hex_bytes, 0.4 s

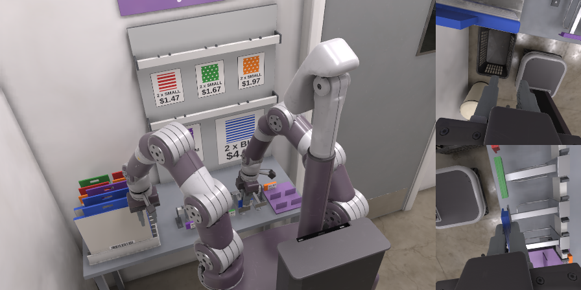R 48 1042 990, -12 99 -1, -31 -2 95, 9. L -288 919 803, 0 100 0, 95 0 30, 30. Base. Camera 1184, -4 61 79, 100 6 0

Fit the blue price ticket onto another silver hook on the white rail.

7E08018A87E87FA7E3EC0800800800800800800AE2800800800
